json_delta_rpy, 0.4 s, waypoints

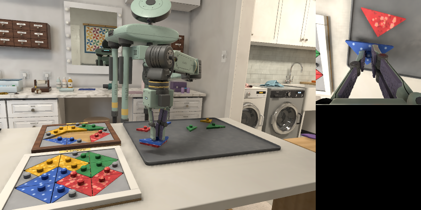R 801 -277 70, 0 0 -100, -2 100 0, 13. Base. Camera 1373 -589 293, -86 47 -19, 47 88 4

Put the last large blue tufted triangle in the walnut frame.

{"arm": {"position": {"x": -99.1, "y": -105.2, "z": 18.0}, "rotation": {"roll": -0.3, "pitch": 0.0, "yaw": 16.5}, "grip": 0.00}, "base": {"forward": 0.1, "left": 0.0, "turn_left": 0.0}}
